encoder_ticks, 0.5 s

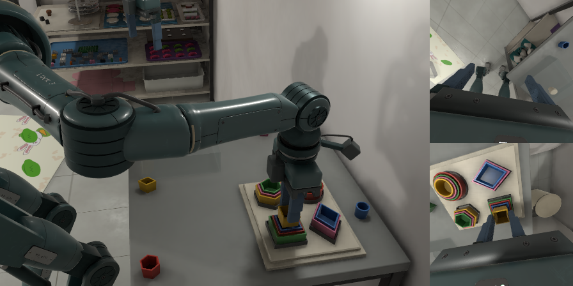R joints 13 89 -19 77 -90 84 18, 357 -626 84, 0 -1 -100, -51 -86 1, 31. L joints 103 12 -95 84 -77 89 -109, 466 -5 187, 0 0 -100, 0 -100 0, 110. Torso joints 374. Base. Camera -98 -948 612, 53 62 -58, 76 -65 0
2197,3066,1828,2926,1029,3001,2252,31,3222,2181,962,2998,1173,3059,809,110,374,0,0,2048

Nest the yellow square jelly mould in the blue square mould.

2187,3047,1818,2918,1016,2977,2251,27,3222,2181,962,2998,1173,3059,809,110,374,0,0,2048
